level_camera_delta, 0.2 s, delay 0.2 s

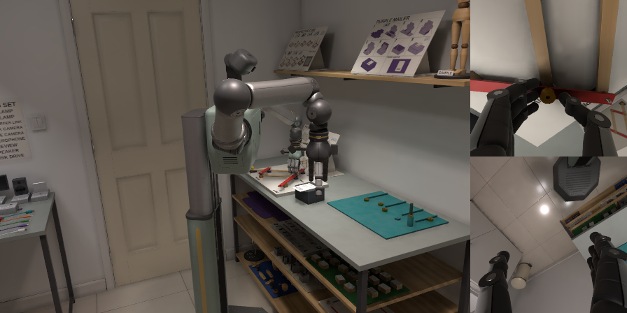R 243 426 1140, 0 100 -1, 19 1 98, 126, tips 0 -75 145, 23 74 147, 0 74 147, -23 74 147. L 332 729 2202, 0 100 0, 50 1 87, 33, tips 0 26 145, 23 -24 147, 0 -24 147, -23 -23 146. Base. Camera 800, -1 27 96, 100 5 0

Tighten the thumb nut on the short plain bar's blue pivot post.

R500500500 L500500500500406500499t500501499i500501500m500499500r500500500 B500500500
